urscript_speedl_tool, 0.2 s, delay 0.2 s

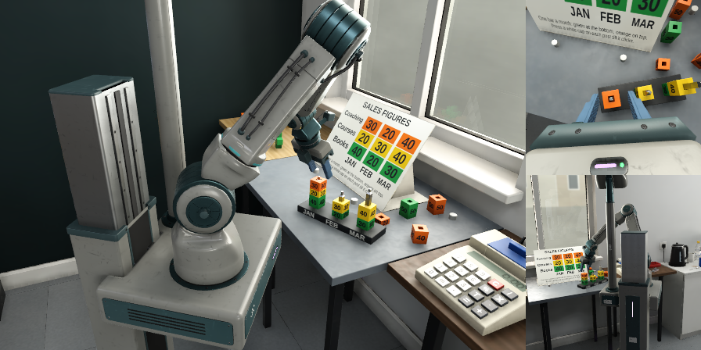R 170 510 1099, 34 88 32, 66 2 -75, 52. Base. Camera 1414, 0 43 90, 100 0 0

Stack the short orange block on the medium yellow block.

speedl(in_tool([0.077, 0.036, 0.032, -0.34, 0.02, 0.64]), a=5)
rq_move(134)
set_base([0.000, 0.000, 0.00])
